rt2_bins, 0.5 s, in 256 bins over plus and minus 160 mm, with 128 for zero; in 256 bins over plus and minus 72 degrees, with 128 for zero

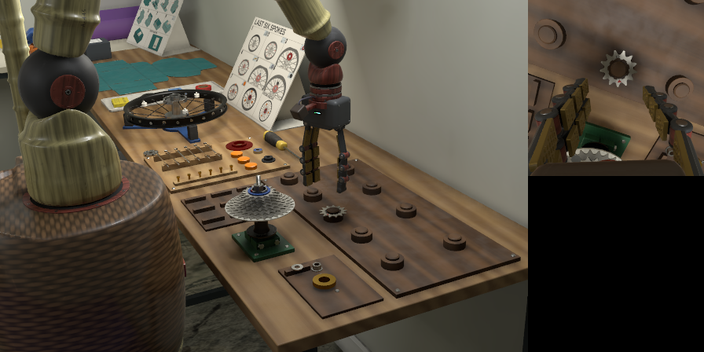R 537 81 906, -2 0 -100, 48 -88 -1, 66. Camera -1 -1190 1487, 28 88 -38, 94 -32 -6

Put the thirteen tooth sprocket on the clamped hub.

0 139 130 94 128 127 133 128
